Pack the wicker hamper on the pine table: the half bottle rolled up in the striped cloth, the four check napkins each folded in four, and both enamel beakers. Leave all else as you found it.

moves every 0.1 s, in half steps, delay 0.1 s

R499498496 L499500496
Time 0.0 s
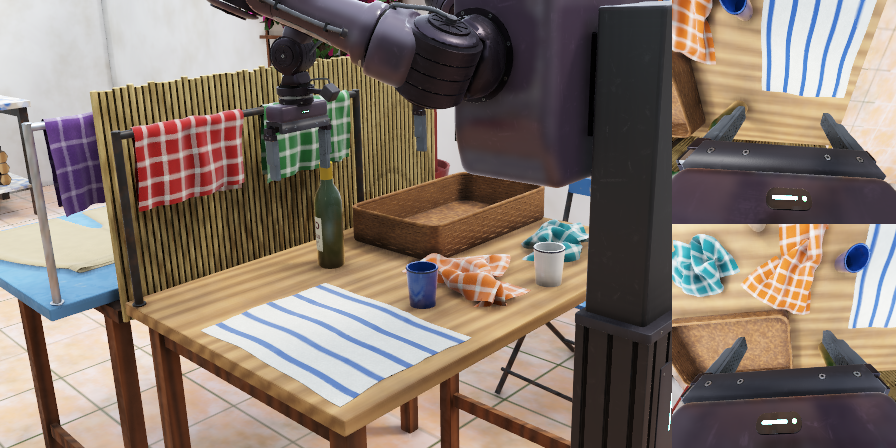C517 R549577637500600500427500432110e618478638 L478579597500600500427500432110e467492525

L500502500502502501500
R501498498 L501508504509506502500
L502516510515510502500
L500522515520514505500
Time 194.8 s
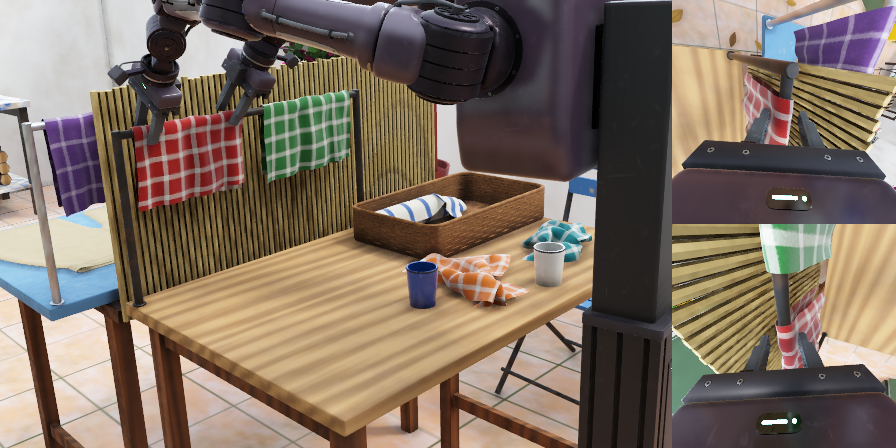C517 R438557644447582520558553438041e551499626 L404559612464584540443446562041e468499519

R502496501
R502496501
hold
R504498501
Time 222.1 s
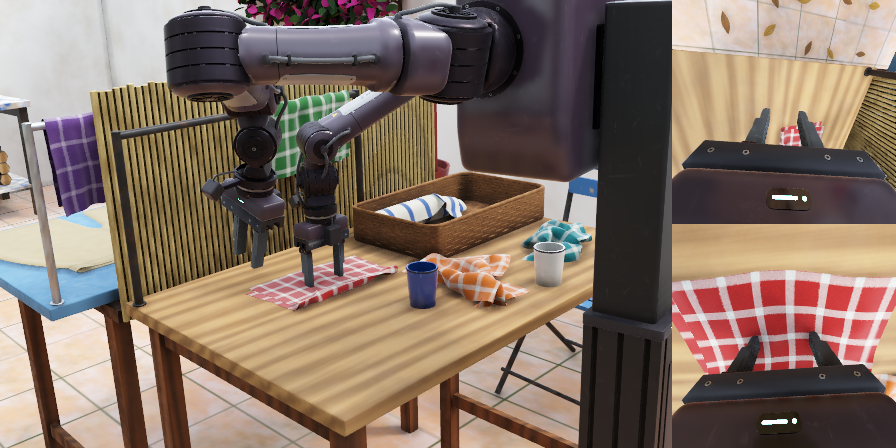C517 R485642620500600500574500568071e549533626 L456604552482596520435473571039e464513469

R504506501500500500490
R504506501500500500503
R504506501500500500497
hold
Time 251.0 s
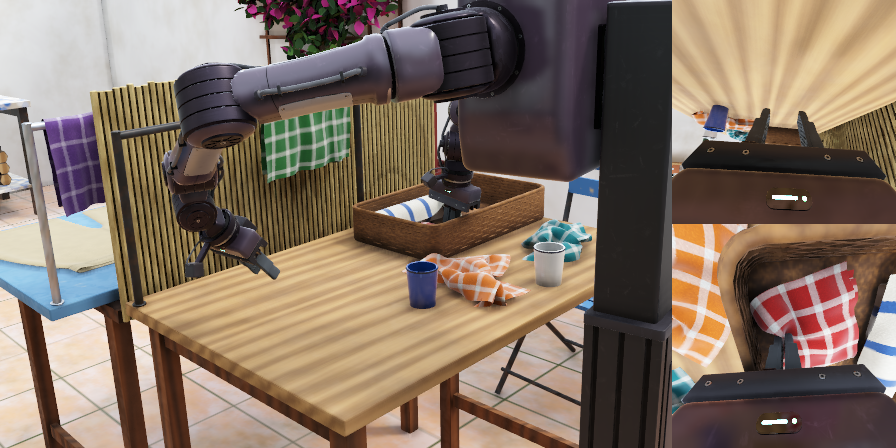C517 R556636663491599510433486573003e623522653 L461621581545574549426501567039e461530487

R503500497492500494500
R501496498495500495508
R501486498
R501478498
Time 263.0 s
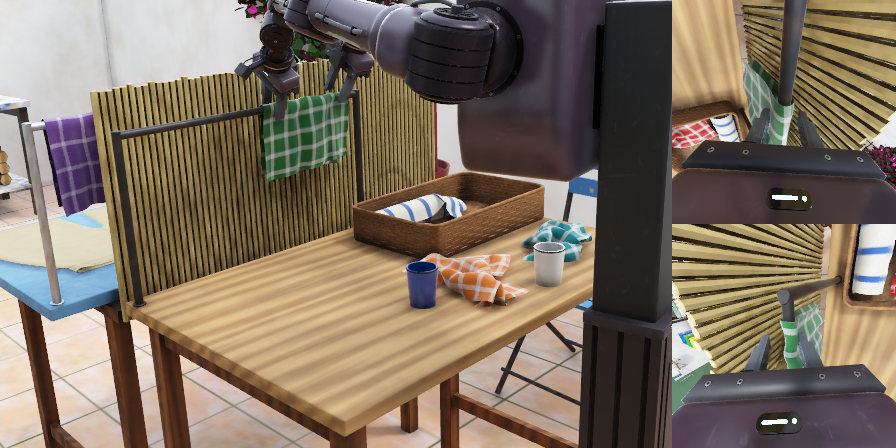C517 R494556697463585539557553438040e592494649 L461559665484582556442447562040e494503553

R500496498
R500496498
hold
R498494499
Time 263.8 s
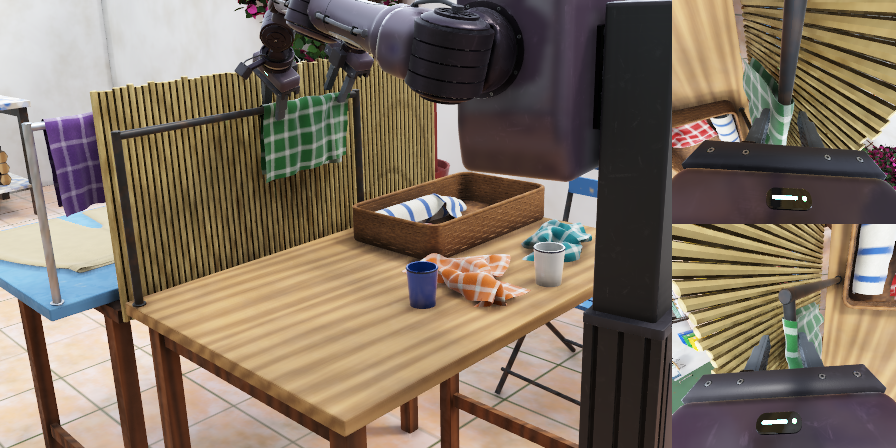C517 R494556697463585539557553438040e591494649 L461559665484582556442447562040e494503553

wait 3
R501498498
R500500498
R500502498
R498504499
R498504500
R498502500
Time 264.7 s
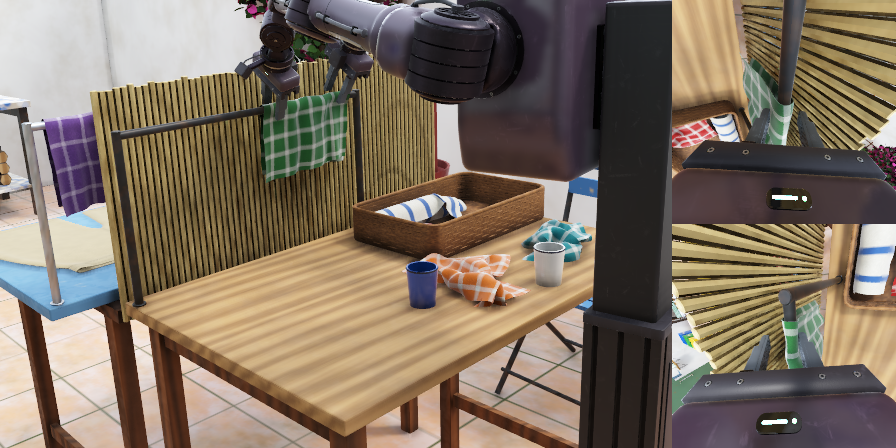C517 R494557697463585539557553438040e591495649 L461559665484582556442447562040e494503553

R500500498
R500500498
hold
hold
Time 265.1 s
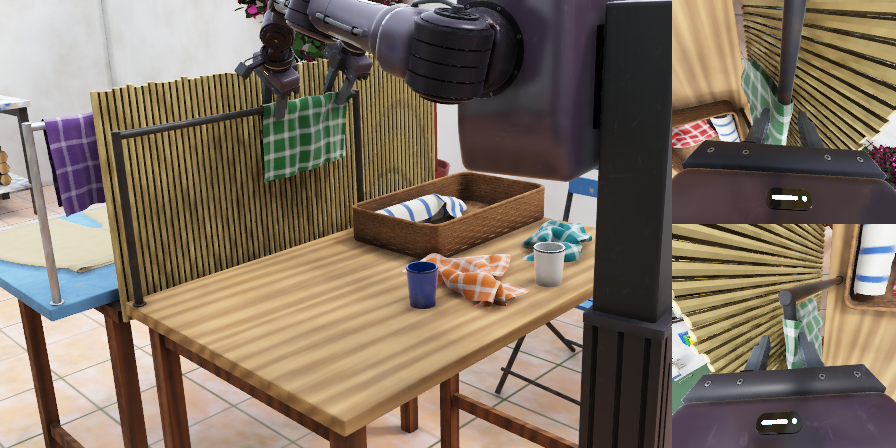C517 R494558698463585539557553438040e590495649 L461559665484582556442447562040e494503553

hold
hold
hold
hold
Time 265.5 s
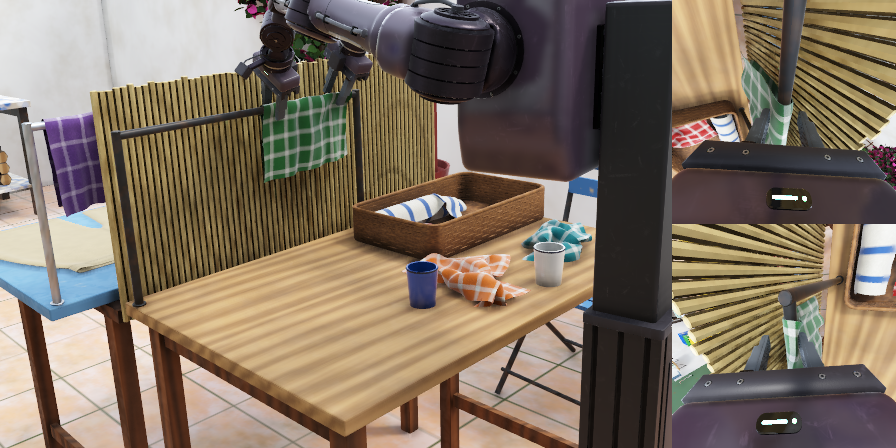C517 R494558698463585539557553438040e590495649 L461559665484582556442447562040e494503553

R501498496500500500496 L502500491500500500495
hold
R502500493
R504500493502500500496 L502498493
R504502493502500500496
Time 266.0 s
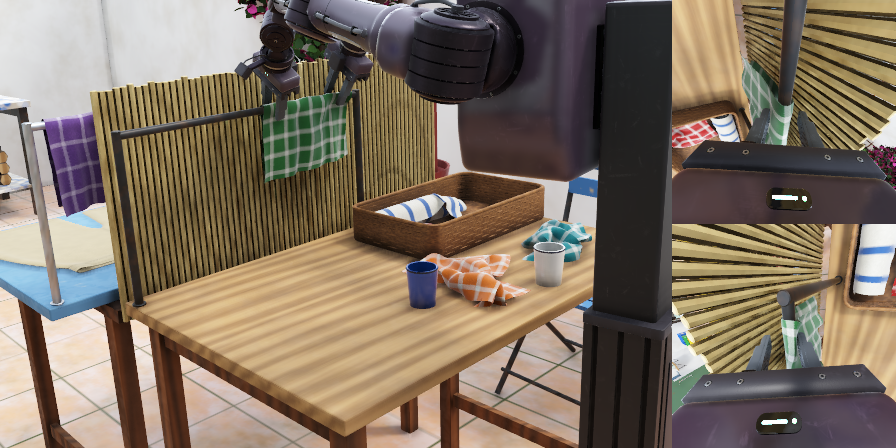C517 R494558698463585538557553438036e591495649 L461559665484582555442447562040e494503553

R504502493500500500496 L502500493500500500496
R506502492500500500496
R506500492500500500496 L502498491500500500496
R504500493500500500496
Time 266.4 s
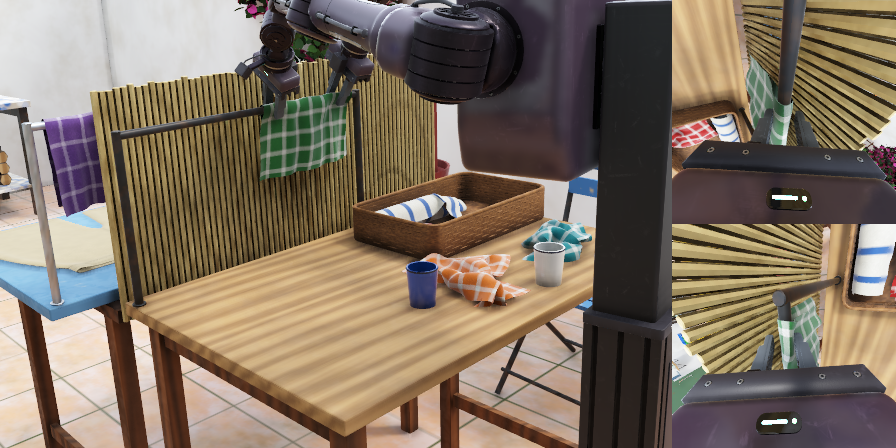C517 R495559697464585539557553438028e592495649 L461559665484582555442447562031e494503554

R502500493500500500496 L502498491502500500496
R501500496500500500496
R501498496500500500496 L500500492500500500496
R501498496500500500496
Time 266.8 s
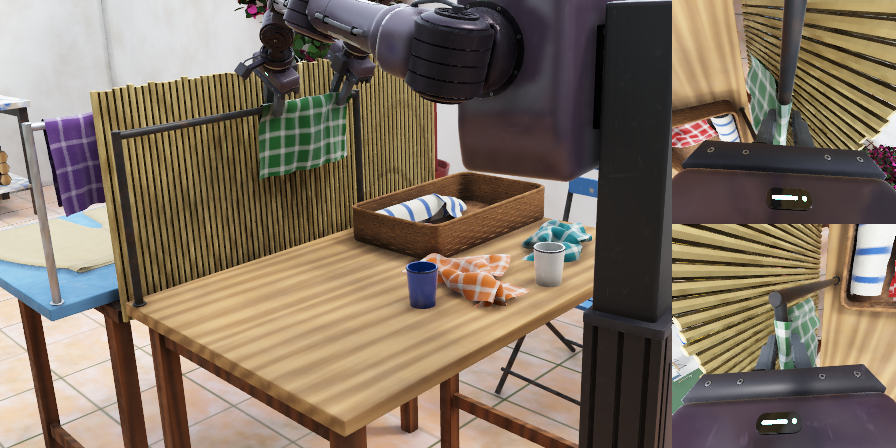C517 R495559696464585539557553438020e592496649 L461559665485582556442447562023e493503553

R501498498500500500496 L500498494500500502496
hold
L499496496502498500496
hold
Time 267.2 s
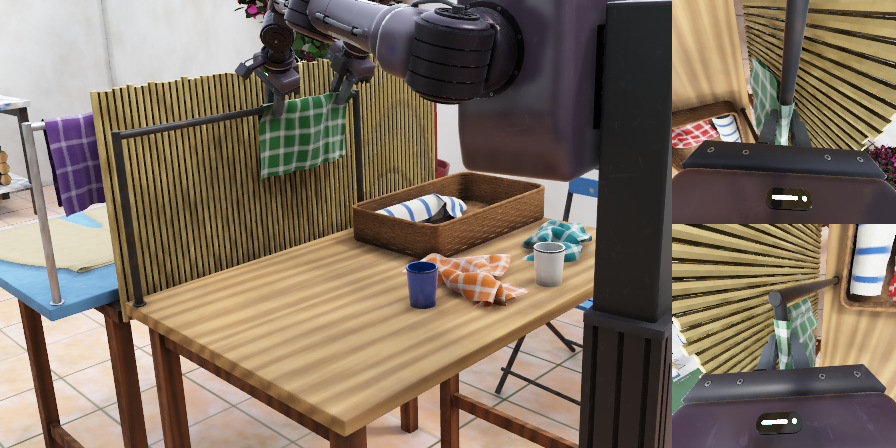C517 R495559696464585538557553438018e592496649 L461559665484582555443447562018e494503553

hold
hold
hold
hold
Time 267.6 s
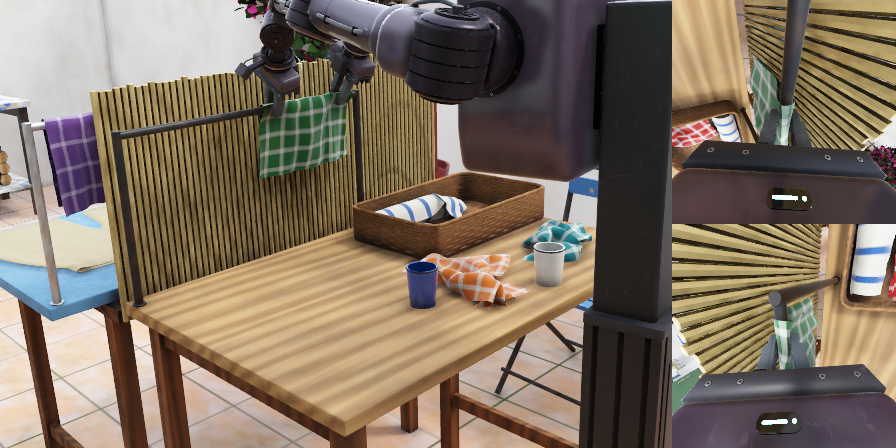C517 R495559696464585538557553438018e592496649 L461559665485582555442447562018e494503553

R501496496 L500494494502500501500
R503492495 L500492494
R504490493 L502490491
R504488493 L502488491
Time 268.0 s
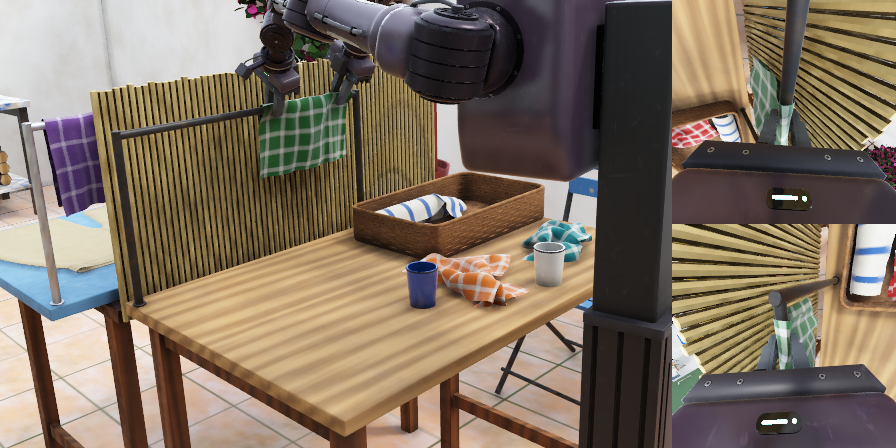C517 R495559696464585538558553437018e592496649 L461559665485582555442447562018e493503553

R504488493 L504486491
R504486493 L504484491
R504486491 L503484489
R504488493 L502486491
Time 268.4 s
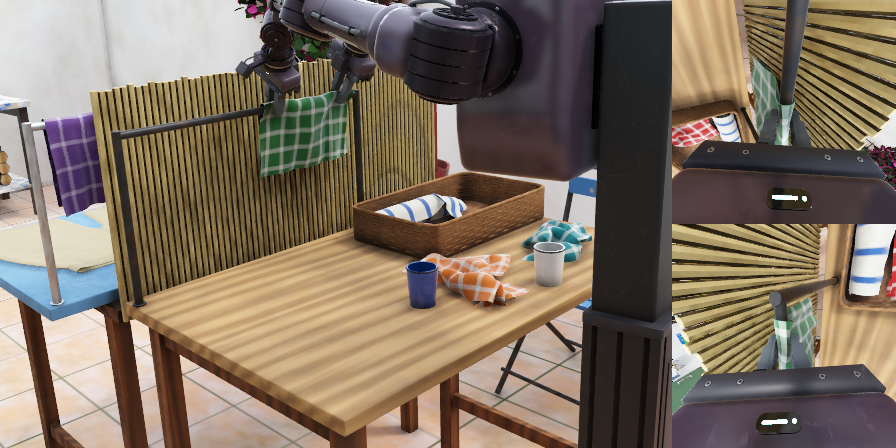C517 R496558696464585538558553437018e593495649 L462559664485582555442447562018e492502552

R502490493 L502488491
R502490493502500501506 L502488491
R502492493
L502490493
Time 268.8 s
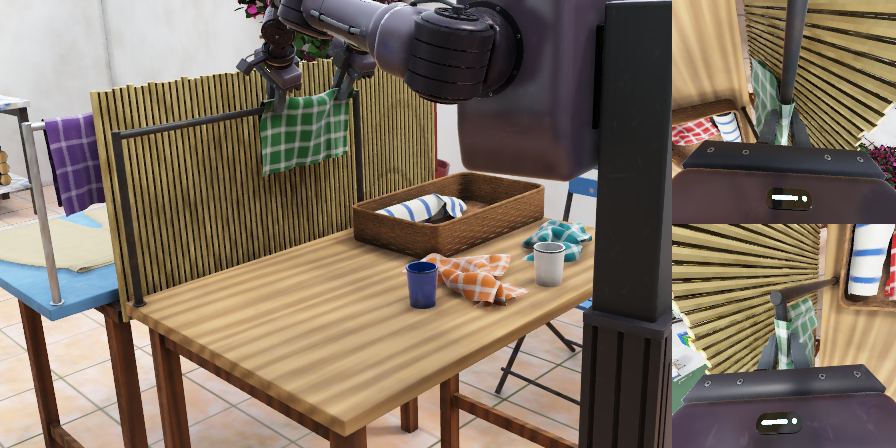C517 R496557695464585539557553438017e594495649 L462557664485582555442447562018e491501551

R501496496500500500506 L502488493
R501496496500500500506 L500490494
R501498498500500500506 L500492494500500502506
R501500498500500500506 L499494494500500502506
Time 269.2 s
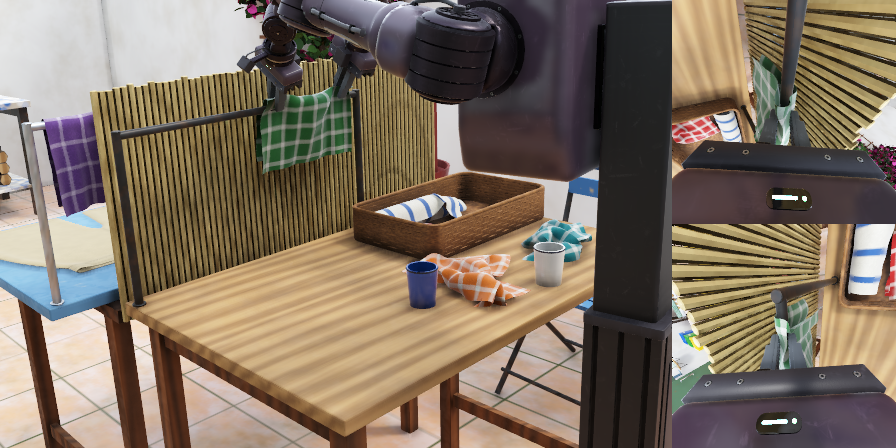C517 R497555694463584539557554438012e594494649 L463556663485582555442447562016e491500551

R501500498500500498506
R501500496500500498506 L501500496500500500506
R501500496500500500506 L500500494
R503502497500500500506 L500498494500500500506
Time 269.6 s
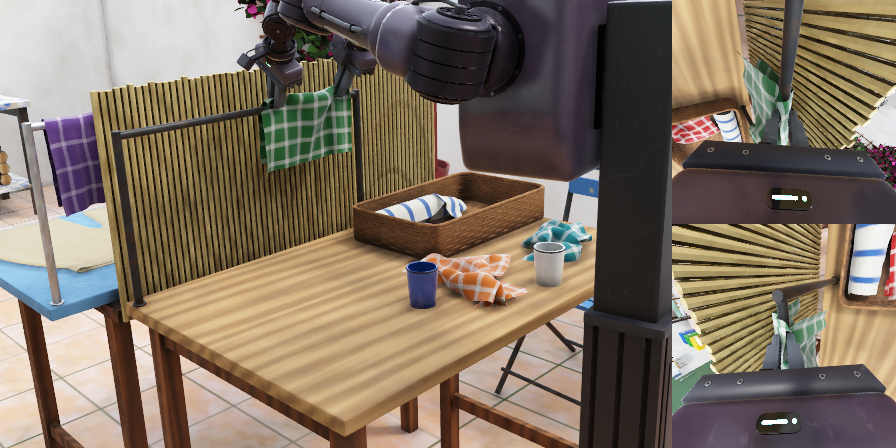C517 R497555694463584539557554438008e594494649 L463555663484582555442447562012e492500551

R503502497498500499506
L501500496500500500506
R501502496500502500506
R503500495 L502500493500500500506
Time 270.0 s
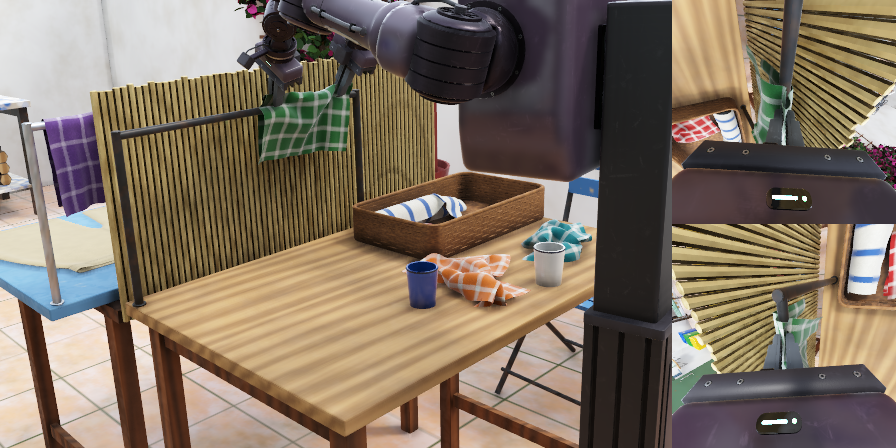C517 R497554694463585538557553438006e595494649 L463554663484582555442447562005e491500551

L502498491
R501498498500500500506 L504498491500500500506
R501496498
R500498498500500500506 L502498493
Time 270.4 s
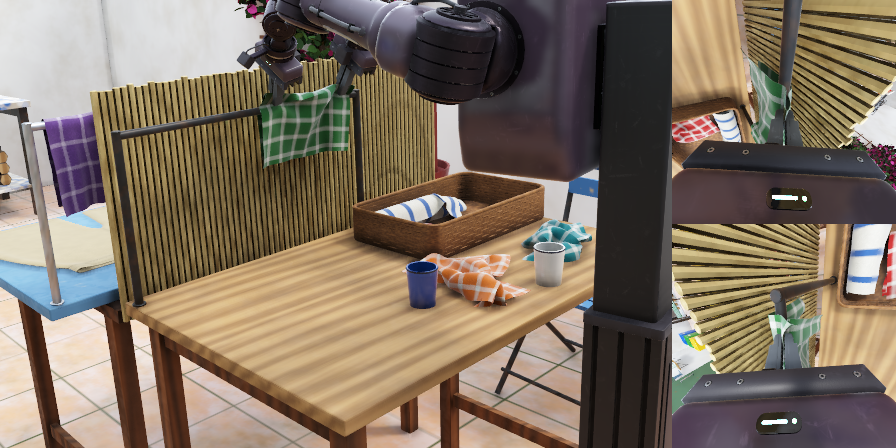C517 R497554694463585539557553438003e595494649 L463554663484581556442446562002e491499550

R501498496
R501496496 L502496493
L504496493
R503494495 L504496493
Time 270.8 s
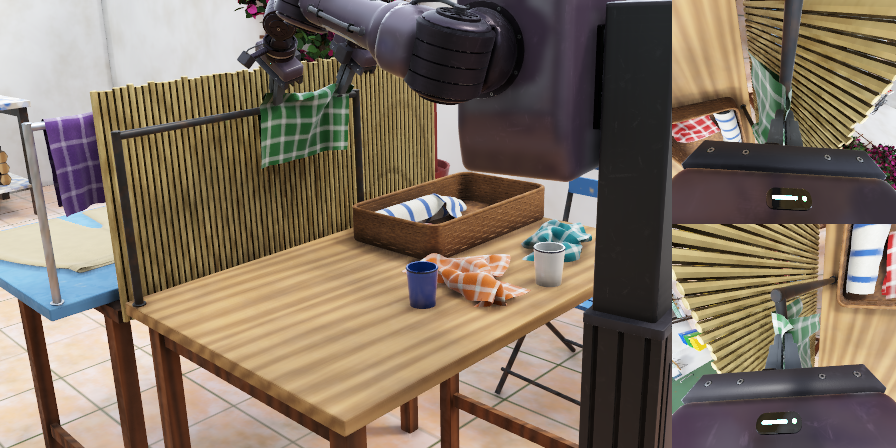C517 R497554694463585539557553437003e595494649 L463553662484582556442447562002e490499550

R503492495 L502494493
R504492493 L504492491
R504492493 L506492490
R504492493 L504492491
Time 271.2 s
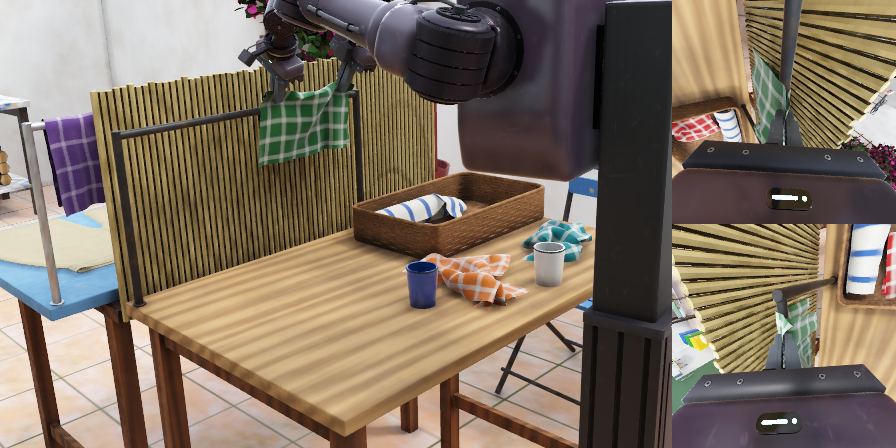C517 R498553693463585539557553438002e596493649 L464553662484582556442447562002e490498549

R502494493
hold
hold
hold
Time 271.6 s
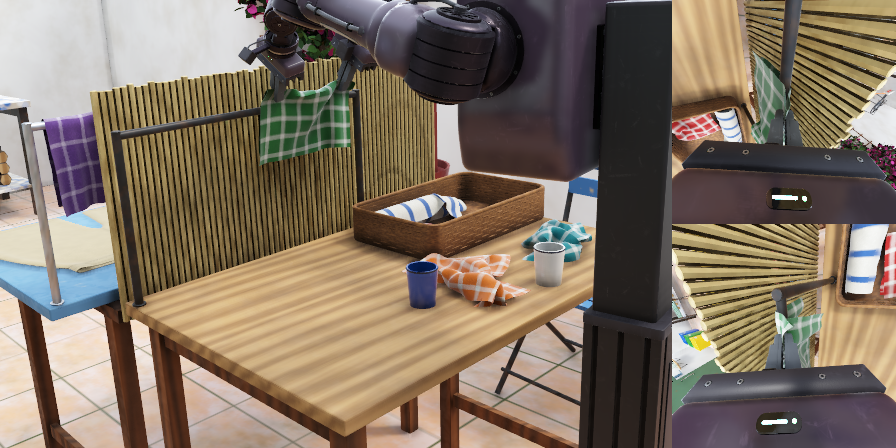C517 R498552693463585539557553437002e596493649 L464552662484582556442447562002e490498548

hold
hold
hold
hold
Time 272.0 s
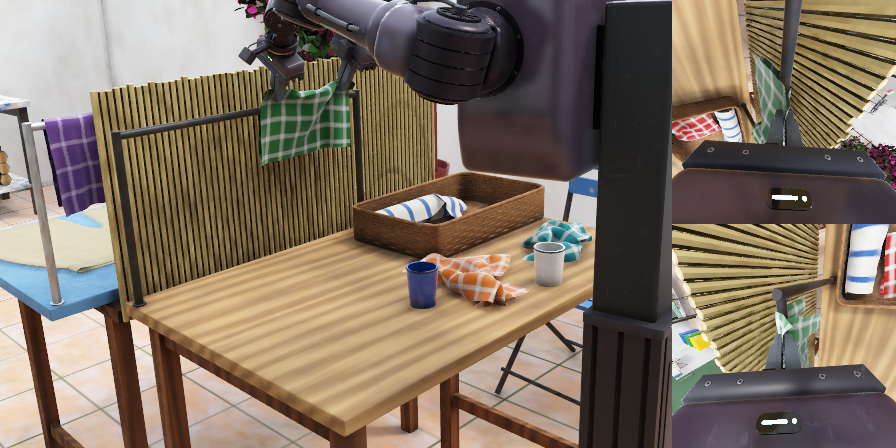C517 R498552693463585539557553437002e596493649 L464552662484582556442447562002e490498548

hold
hold
hold
hold
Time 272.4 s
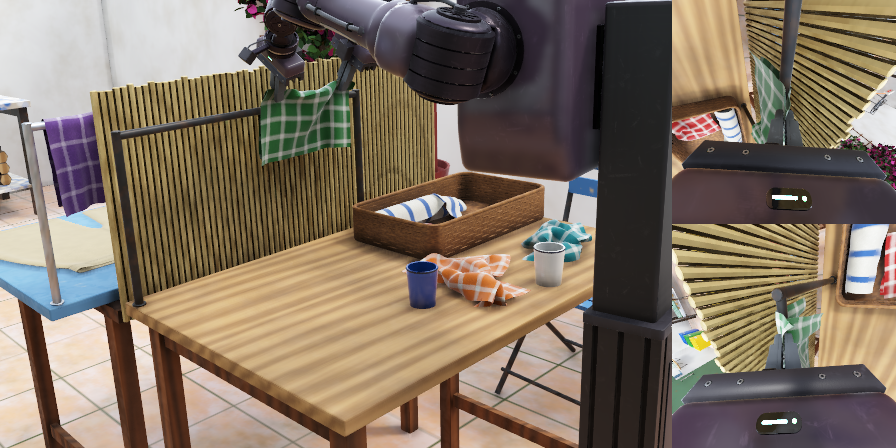C517 R498552693463585539557553438002e596493649 L464552662484582556442447562002e490498548

hold
hold
hold
hold
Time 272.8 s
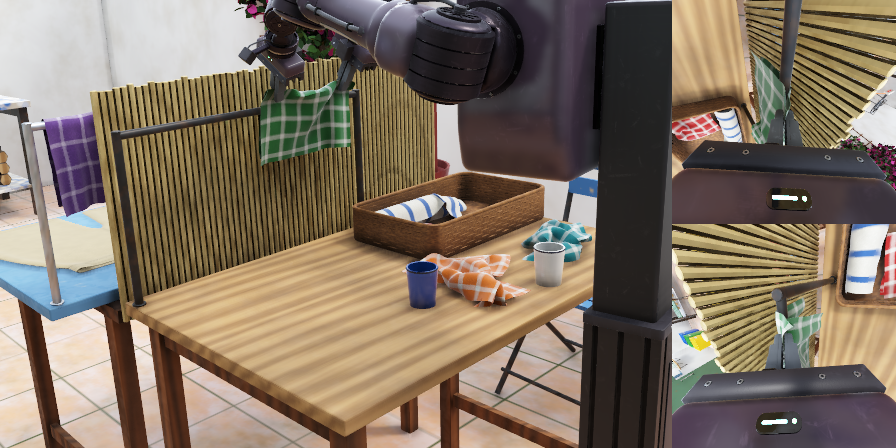C517 R498552693463585539557553437002e596493649 L464552662484582556442447562002e490498548

hold
hold
R508492490502500501490 L507494486502500501490
R514486484505500503500 L513490478503500503500
R522480474507500504500 L521484468505500505500
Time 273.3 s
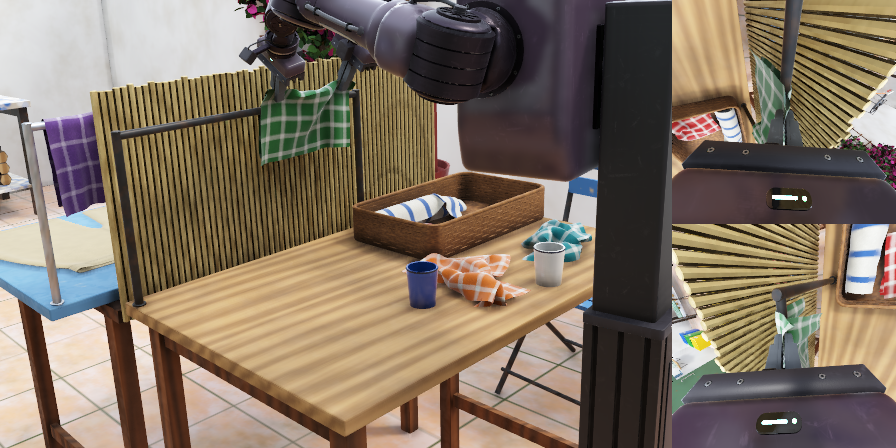C517 R499552693463584539557554438002e597493649 L464551661484581556442446561002e488497547

R529480468508500506500 L527484460506500507500
R532488465508500506500 L526490458508500508500
R532498465508500508500e542506502 L529498460508502508500
R532510465510500508500 L527510460508502508500
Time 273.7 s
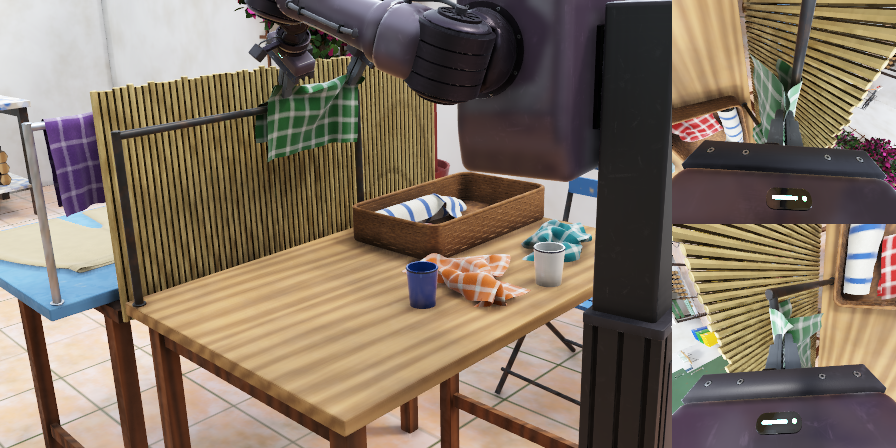C517 R504548686459580544554560441002e606494650 L469549654479577560445440558002e479495537

R530516463510500508500 L527516460510500508500
R527522462508500508500 L524522459510500508500e475508467
R525524461508500508500 L521526460508500508500e480506470
R517528463508498506500 L514530459506500507500
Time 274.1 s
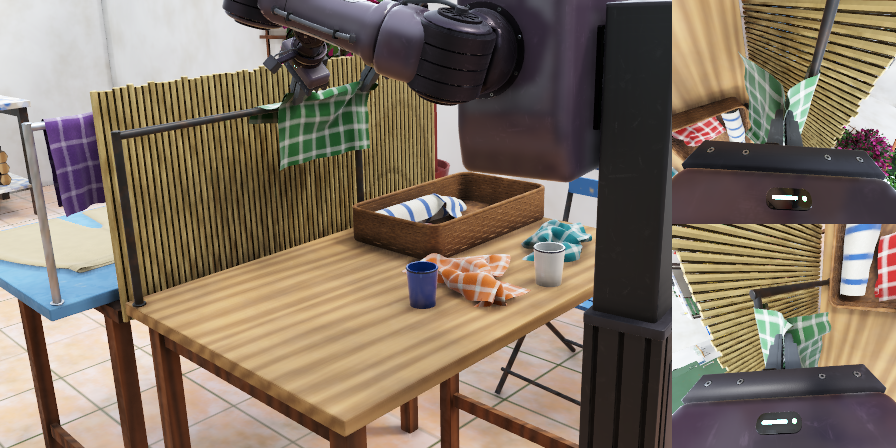C517 R511552679454574550550567446002e616497650 L475552646475571566450432554002e473496528

R511534462505498505500 L510534460505500505500
R505538464503500505500 L503538462505500503500
R499540465503500503500 L497540464503500503500
R498540468502500501500 L495540464503500503500
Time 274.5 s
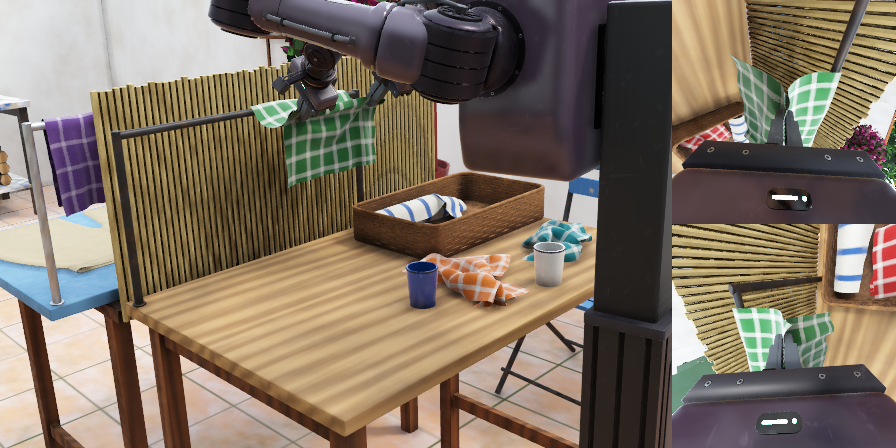C517 R514559671451569553547572449002e620501651 L478560637472567569453428551002e468499521

R495540466502500501500 L493540465
R490538468 L487538466
R482534470e455496503 L480534470e489514474
R472532472498500499500 L472534472498500499500e491510473
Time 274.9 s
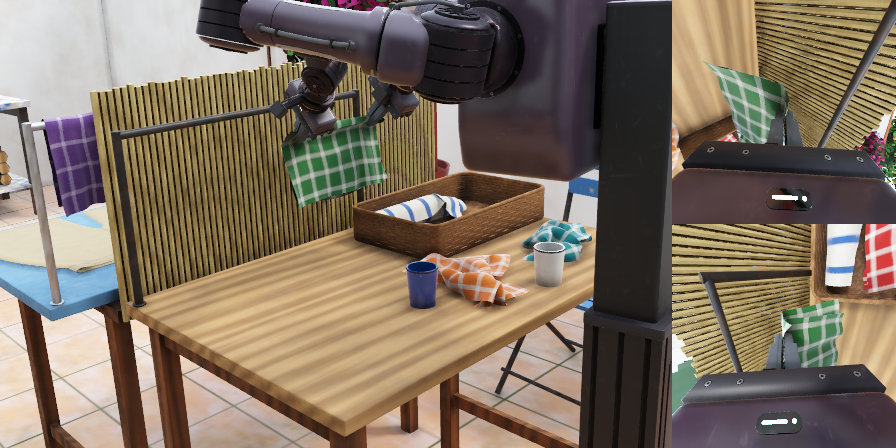C517 R512569665450568554546573450002e615503652 L476569630471566569454427550002e465503515

R465530476497500497500 L464532474497500497500e491512473
R463530477497500495500 L461530475497500495500
R461528477495500495500 L459530476495500495500
R462528479495500497500 L459530478495500497500
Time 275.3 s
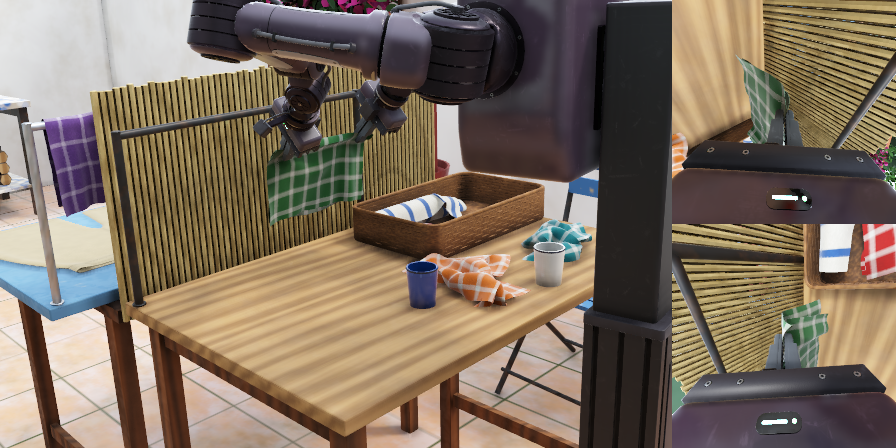C517 R505576660452570552548571449002e603502652 L468577625473568568452429551002e463506509

R463530478497500497500 L461530477497500497500
R466532482497500495500 L464532480497500495500
R466534488495500495500 L463534485495500495500
R467538494495500497500 L465538492495500497500
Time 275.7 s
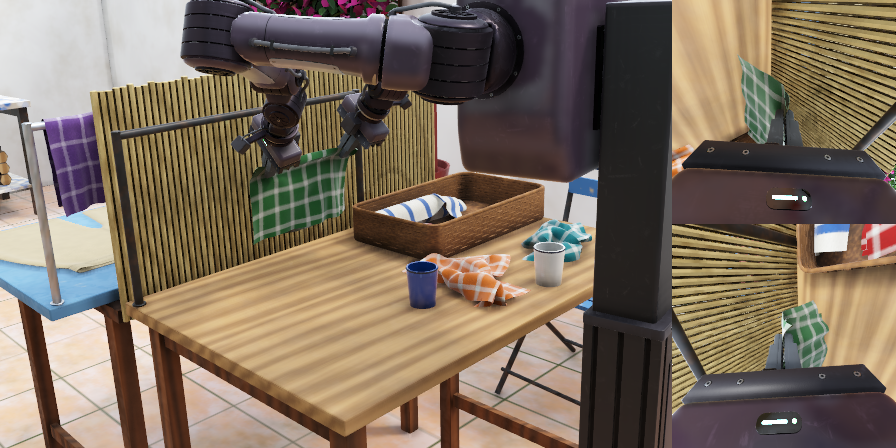C517 R496583656455574550550568446002e590504651 L459584621475571566450433554002e461509505

R471540499495500497500e461516492 L467540498495500497500
R474542503495498495500e463516491 L469540502495500497500
R474540505497498495500e466518490 L473540501495500497500
R482532503497500497500 L480532501497498497500
